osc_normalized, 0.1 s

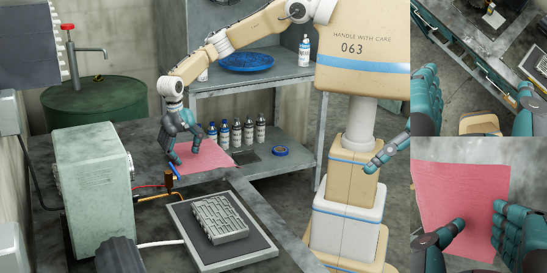R 296 -588 33, -10 11 -99, 70 -70 -15, 55, tips 0 -42 180, 43 39 183, 14 39 183, -14 39 183, -43 39 183. L 595 176 248, 53 -21 -82, -6 -98 21, 156, tips 0 97 180, 43 -93 183, 14 -93 183, -14 -93 183, -43 -93 183. Camera 1656 127 837, -82 -38 -44, -41 91 -2

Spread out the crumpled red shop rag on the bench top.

[0.050, -0.084, 0.001, 0.000, 0.000, 0.000, 0.27, 0.000, 0.000, 0.000, 0.000, 0.000, 0.000, 0.000, 0.000, 0.000, 0.000, 0.000, 0.000, 0.000, 0.000, 0.000, 0.000, 0.000, 0.000, 0.000, 0.000, 0.000, -1.00, 0.000, 0.000, 0.000, 0.000, 0.000, 0.000, 0.000, 0.000, 0.000, 0.000, 0.000, 0.000, 0.000, 0.000, 0.000]
